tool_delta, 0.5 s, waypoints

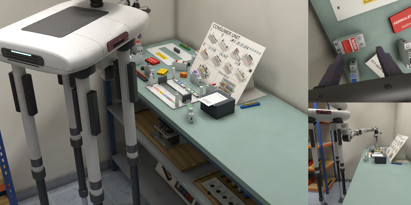R -125 944 2455, 9 100 4, 40 0 -91, 62. Base. Camera 1077, -1 50 87, 100 3 0

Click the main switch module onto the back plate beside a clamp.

R504473526501501495500 B500500500
